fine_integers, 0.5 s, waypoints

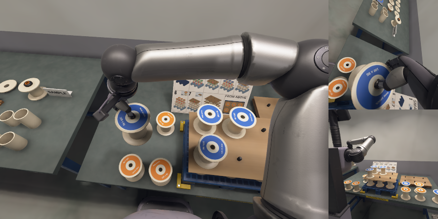R 354 130 384, -15 -28 -95, 55 77 -31, 18, tips 12 21 105, 18 53 105, 3 49 105, -11 46 102. Base. Camera 124 6 757, 57 4 -82, 7 -100 0
35385,13006,38404,-9234,-29049,4799,1825,1213,2055,10459,1769,5340,10470,284,4938,10543,-1051,4621,10157,0,0,0

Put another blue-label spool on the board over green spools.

35342,12824,38469,-9235,-29049,4788,277,1114,3468,10075,1757,5048,10413,360,4065,10158,-997,4510,10170,-1259,-14676,-2166
